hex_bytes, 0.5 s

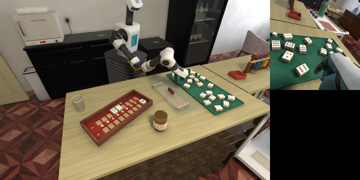R 318 529 816, 12 97 22, 96 -6 -27, 28, tips 15 17 125, 15 76 125, 7 44 74, -10 40 66, -21 39 59. Base. Camera 611, -2 60 80, 100 3 0

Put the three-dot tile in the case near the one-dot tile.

BD0B109E27F57A06B2B4D800800800800800800800800800800800800800800800800800800
